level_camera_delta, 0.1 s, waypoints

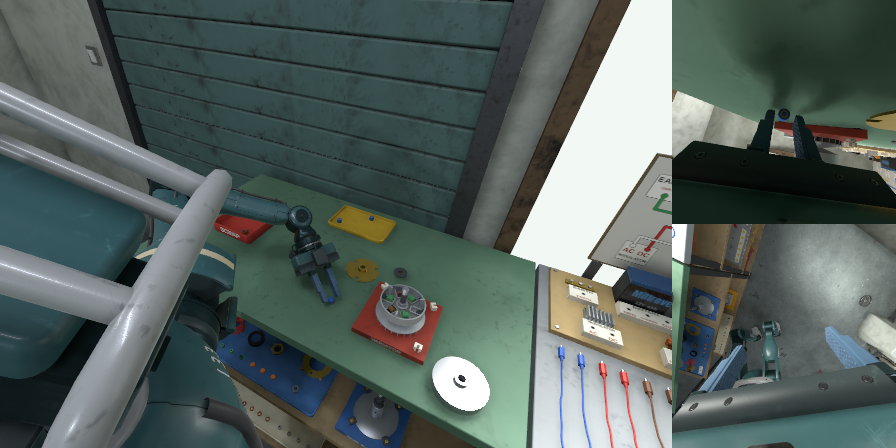R 207 311 -127, 0 100 0, 17 0 -98, 110. L 12 612 551, 43 65 -63, 84 -2 55, 27. Base. Camera 633, 3 58 81, 100 -4 0

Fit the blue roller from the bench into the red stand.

R500499500 L500489500506508499500 B500500501
